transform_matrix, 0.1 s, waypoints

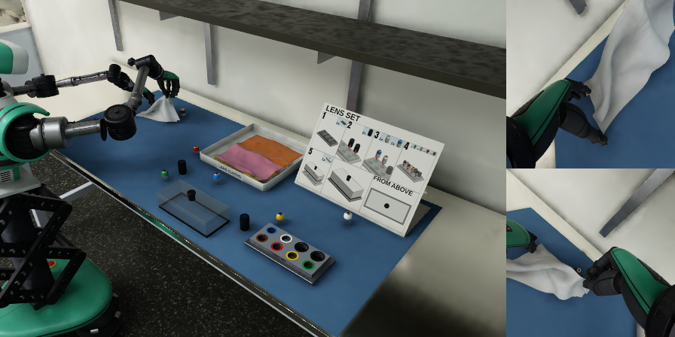R 669 -167 137, 10 6 -99, 98 18 11, 0, tips 16 39 125, 20 52 126, 4 51 126, -13 47 122, -28 49 109. L 642 2 28, 2 4 -100, -100 5 -2, 93, tips 15 7 124, 21 -101 125, 4 -100 125, -13 -101 122, -27 -100 105. Base. Camera -373 -1602 906, 62 56 -55, 67 -74 0
right matrix: -0.187 0.977 0.103 0.669 0.982 0.182 0.058 -0.167 0.038 0.112 -0.993 0.137; gripper: 0.000; thumb: 0.016 0.039 0.125; index: 0.020 0.052 0.126; middle: 0.004 0.051 0.126; ring: -0.013 0.047 0.122; little: -0.028 0.049 0.109
left matrix: -0.049 -0.999 0.018 0.642 -0.998 0.050 0.039 0.002 -0.040 -0.016 -0.999 0.028; gripper: 0.093; thumb: 0.015 0.007 0.124; index: 0.021 -0.101 0.125; middle: 0.004 -0.100 0.125; ring: -0.013 -0.101 0.122; little: -0.027 -0.100 0.105
base: 0.000 0.000 0.000

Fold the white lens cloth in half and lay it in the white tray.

right matrix: -0.187 0.976 0.109 0.668 0.982 0.182 0.058 -0.166 0.037 0.118 -0.992 0.137; thumb: 0.017 0.061 0.117; index: 0.020 0.040 0.121; middle: 0.004 0.044 0.123
left matrix: -0.059 -0.998 0.015 0.646 -0.997 0.060 0.041 0.000 -0.042 -0.013 -0.999 0.030; gripper: 0.086; thumb: 0.015 0.006 0.125; index: 0.021 -0.097 0.125; middle: 0.004 -0.098 0.125; ring: -0.013 -0.100 0.122; little: -0.027 -0.099 0.106
base: 0.001 0.000 0.001
